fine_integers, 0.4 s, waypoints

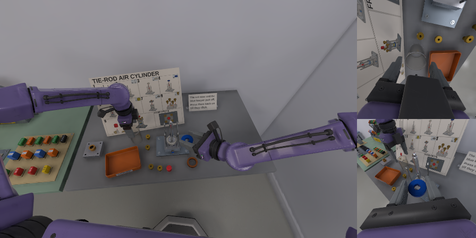R 433 4 174, 49 74 -46, 83 -56 0, 47. L 504 264 106, 0 0 -100, -98 -19 0, 74. Base. Head 6 51. Camera 126 8 680, 62 6 -78, 10 -99 0
43273,369,17391,-20555,-10954,-12531,4691,50396,26441,10633,24223,-19979,-23,7394,0,0,0,1022,8985

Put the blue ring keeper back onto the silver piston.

46904,5063,24052,-20568,-10957,-12541,3695,50373,26438,10649,24225,-19980,-7,7394,8,1,-1,1021,8982
